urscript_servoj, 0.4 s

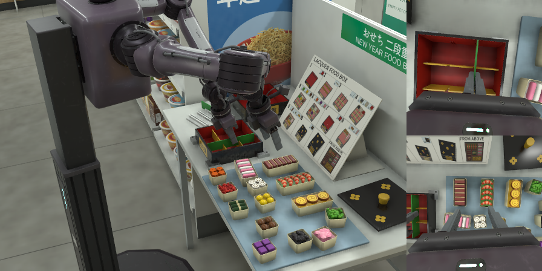R joints 103 71 -122 125 -60 -23 -37, 429 -286 175, 32 -3 -95, -8 -100 0, 63. L joints 89 -1 -129 91 -49 -19 -9, 441 -32 50, 30 -4 -95, -18 -98 -1, 2. Torso joints 783. Base. Camera -360 -1399 980, 39 78 -50, 88 -48 -6
servoj([1.7990, 1.2398, -2.1273, 2.1847, -1.0524, -0.4056, -0.6414]) # right
rq_move(109) # right
servoj([1.5521, -0.0213, -2.2531, 1.5831, -0.8523, -0.3335, -0.1557]) # left
rq_move(250) # left
set_torso([0.783])
set_base([0.000, 0.000, 0.0000])

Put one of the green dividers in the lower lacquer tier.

servoj([1.7945, 1.2384, -2.1298, 2.1819, -1.0460, -0.4088, -0.6445]) # right
servoj([1.5032, 0.0129, -2.2074, 1.5697, -0.8801, -0.3720, -0.2043]) # left
rq_move(255) # left
set_torso([0.785])
set_base([0.000, 0.000, 0.0002])
